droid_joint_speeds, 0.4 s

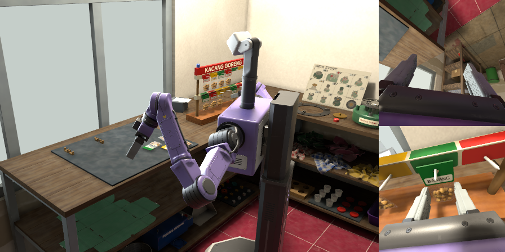R joints 148 120 65 61 80 57 -62, 356 -870 876, 84 -34 -42, -37 -93 0, 47. L joints 154 106 73 132 -33 -150 104, 356 444 1031, 47 17 -87, -34 94 0, 94. Torso joints 613. Base. Camera -320 1494 1621, 37 -85 -37, -92 -40 1

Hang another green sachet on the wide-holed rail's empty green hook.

[-0.03, 0.02, 0.04, 0.03, -0.02, 0.02, 0.01, 0.35, 0.00, 0.00, 0.00, 0.00, 0.00, 0.00, 0.00, 0.00, 0.000, 0.000, 0.000, 0.000]
